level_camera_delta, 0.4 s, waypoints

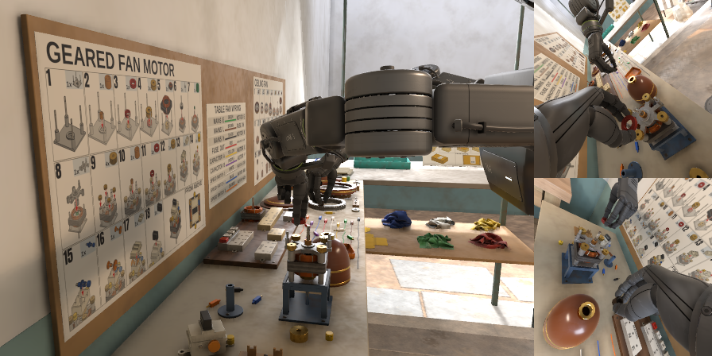R 138 251 1057, -5 100 -3, -84 -6 -54, 8, tips 12 30 104, 19 51 105, 5 50 105, -9 36 47, -18 35 43. L 63 237 846, 0 100 2, -20 2 -98, 23, tips 13 -21 105, 20 -57 106, 5 -56 105, -8 -34 50, -18 -34 45. Camera 453, 0 18 98, 100 0 0

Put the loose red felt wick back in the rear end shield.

R500500500500500500492t501507498i499495499m500497499r500500500l500500501 L523503527500500499485t501496499i500503499m500502499r500500500l500500500
